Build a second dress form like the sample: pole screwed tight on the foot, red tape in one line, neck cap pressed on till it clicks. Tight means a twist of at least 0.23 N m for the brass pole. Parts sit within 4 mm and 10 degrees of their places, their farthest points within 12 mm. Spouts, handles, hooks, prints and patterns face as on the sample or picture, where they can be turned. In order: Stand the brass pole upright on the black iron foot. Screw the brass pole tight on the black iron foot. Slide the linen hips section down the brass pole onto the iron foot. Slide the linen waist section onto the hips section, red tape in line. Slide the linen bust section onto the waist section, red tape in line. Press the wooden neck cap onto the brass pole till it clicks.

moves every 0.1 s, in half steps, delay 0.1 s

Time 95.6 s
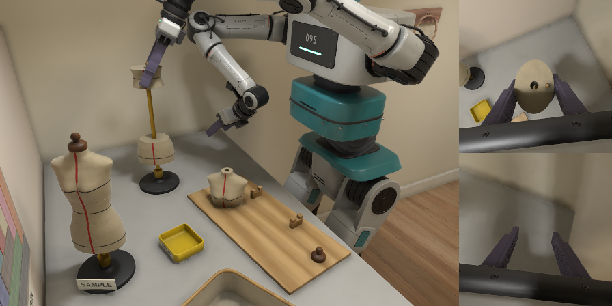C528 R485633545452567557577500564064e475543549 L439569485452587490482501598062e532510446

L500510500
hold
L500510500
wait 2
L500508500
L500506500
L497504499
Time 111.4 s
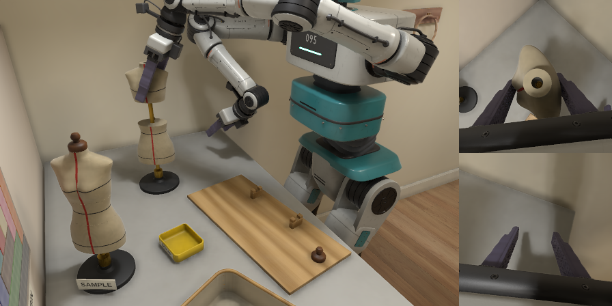C528 R485633545452567557577500564064e475543549 L440581485458590507518500598078e530518436

L499560498
L502552499
L502540499
L500528500
L500522500
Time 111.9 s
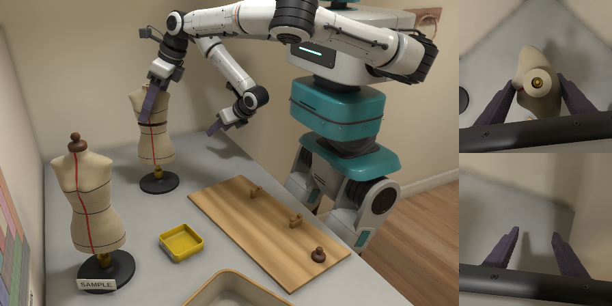C528 R485633545452567557577500564064e475543549 L440594484458590508518500598078e528522434

L500518500
L499514498
L499516498
L499514498
L500510500
L500506500
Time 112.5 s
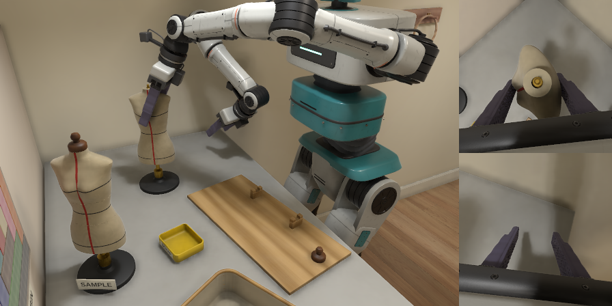C528 R486633545452567557577500564064e475543549 L440595484458590508518500598078e528523434

L500504500
L499502498
hold
hold
L500502500498500501524
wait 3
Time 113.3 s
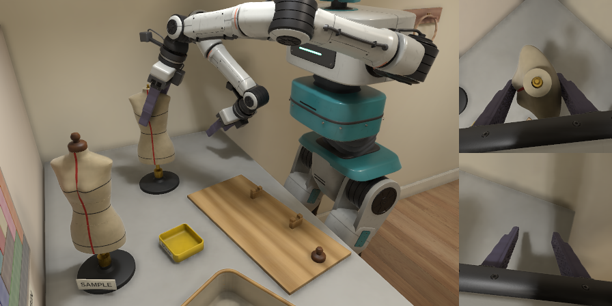C528 R485633545452567557577500564064e475543549 L440594484457590508518500598078e528523434

hold
L498500501500500500500
L502494499
L510486498
L520472496
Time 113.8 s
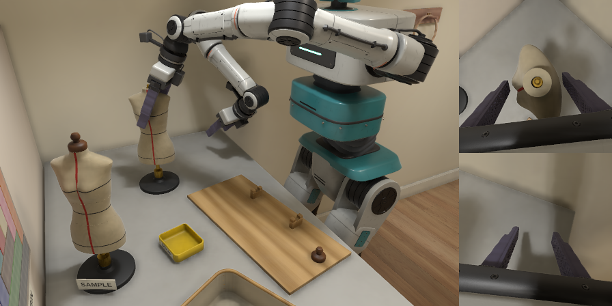C528 R485633545452567557577500564064e475543549 L440594484458590507518500598102e528522434

L532458494
L541444490
L551436489499502498500
L560442483501508497460
L567458474500514496460
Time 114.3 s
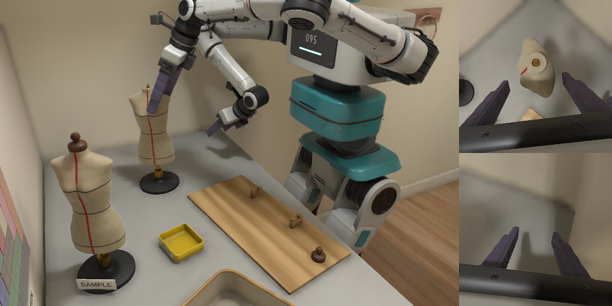C528 R485633545452567557577500564064e475543549 L451580482458590508519501598102e536511425

L572478459500518496460
L579500448500522496500
L581516438501524497460e564506411
L581528432499524498477e569514413
L579534433500524500500e570528415
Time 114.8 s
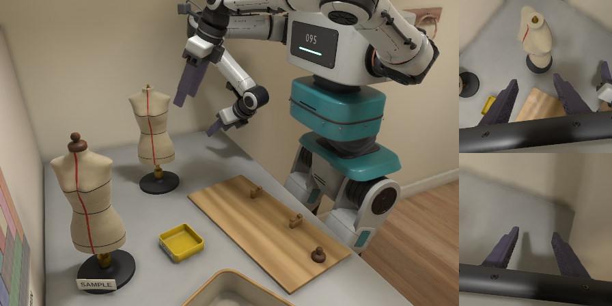C528 R485633545452567557577500564064e475543549 L472578469461591516537500593062e553511402

L575536432500524500500e574536420
L574540431502524499500e579542427
L575542432502522499500
L573540433500522500500
L573542433500522500500
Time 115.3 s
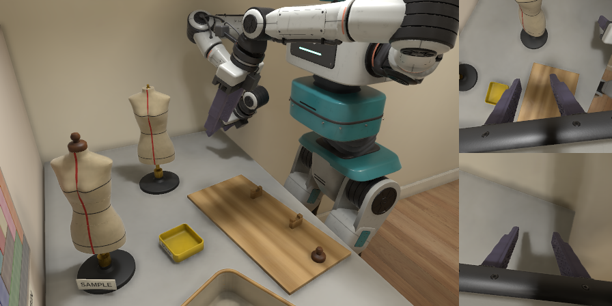C528 R485633545452567557577500564064e475543549 L493588450464590525557500582056e576523382

L570544432501522502500
L570544432503522501500
L571544434503522501500
L571546434501524502500
L569550435500524500500
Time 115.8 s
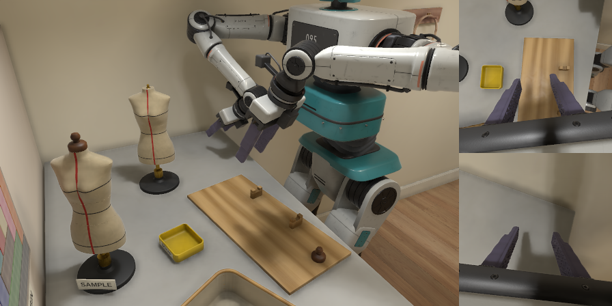C528 R485633545452567557577500564064e475543549 L512600432468588534573500569056e604539375

L569552435500524500500
L570552436501524502500
L569552439503524501500
L566556438503526501500
L567562440500528500500
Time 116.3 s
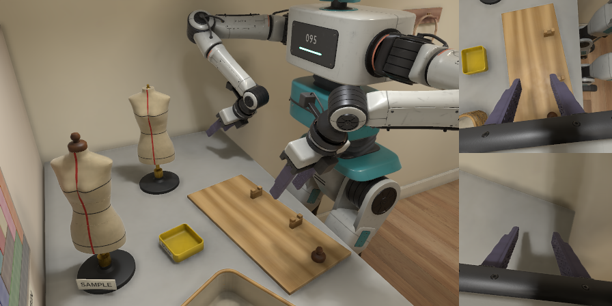C528 R486633545452567557577500564064e475543549 L531614414475587542586500551056e624548378

L563562448500528500500
L555560455500526500500
L543550466500522500500
L528536478500516500500
L513520490499510498500
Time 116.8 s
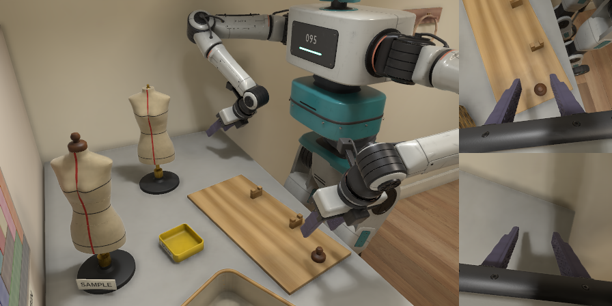C528 R485633545452567557577500564064e475543549 L546630402485586548596500529056e627549379

L505508496
hold
hold
hold
L498510501
